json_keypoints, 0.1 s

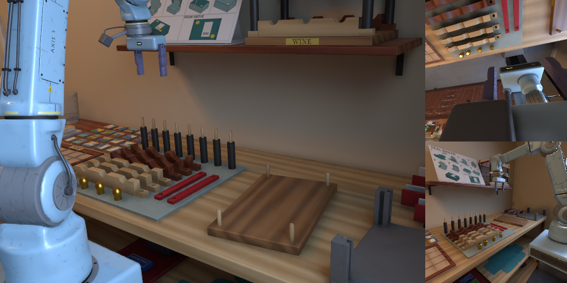R 487 170 351, 0 0 -100, 0 -100 0, 72. Camera -258 -655 492, 74 60 -30, 61 -79 -6
{"arm": {"points": [486.7, 169.8, 470.9, 486.7, 215.8, 350.9, 486.7, 123.8, 350.9]}}

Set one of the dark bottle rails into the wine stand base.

{"arm": {"points": [492.8, 179.5, 453.9, 495.2, 205.4, 333.9, 490.2, 153.6, 333.9]}}
